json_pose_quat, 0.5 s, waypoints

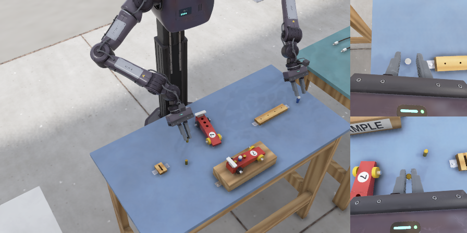R 592 -261 79, 63 5 -77, 8 -100 0, 10. L 590 360 69, 62 -1 -78, 0 -100 1, 32. Base. Camera 1576 -771 1396, -62 29 -73, 44 90 -3
{"right": {"position": [0.592, -0.261, 0.079], "rotation": [0.013, -0.940, -0.035, -0.338], "gripper": 0.010}, "left": {"position": [0.590, 0.360, 0.069], "rotation": [0.003, 0.944, 0.001, 0.331], "gripper": 0.032}, "base": [0.000, 0.000, 0.000]}

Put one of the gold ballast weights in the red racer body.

{"right": {"position": [0.558, -0.160, 0.094], "rotation": [0.020, -0.939, -0.058, -0.337], "gripper": 0.008}, "left": {"position": [0.591, 0.360, 0.069]}, "base": [0.000, -0.001, -0.001]}
